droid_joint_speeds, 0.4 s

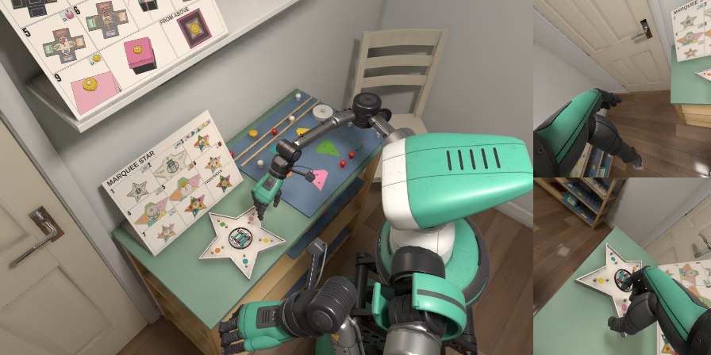R joints 89 62 -80 117 90 -54 -10, 483 -111 82, 2 2 -100, 47 88 3, 37, tips 15 11 125, 15 82 125, 6 44 74, -10 40 66, -22 39 60. L joints 138 78 -67 107 92 -115 37, 382 371 427, 0 0 -100, -99 -16 0, 96, tips 15 12 123, 21 -106 124, 4 -106 125, -13 -107 122, -28 -104 102. Torso joints 183. Base. Camera 316 587 1158, 15 -61 -78, -97 -24 0

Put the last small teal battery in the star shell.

[-0.16, 0.84, 0.13, 0.40, 0.42, 0.02, -0.56, 0.61, 0.000, 0.000, 0.000, 0.000, 0.000, 0.000, 0.000, 0.000, 0.000, 0.000, 0.000, 0.000, 0.000, 0.000, 0.000, 0.00, 0.00, 0.00, 0.00, 0.00, 0.00, 0.00, 0.00, 0.000, 0.000, 0.000, 0.000, 0.000, 0.000, 0.000, 0.000, 0.000, 0.000, 0.000, 0.000, 0.000, 0.000, 0.000, 0.000, 0.000, 0.000, 0.000]
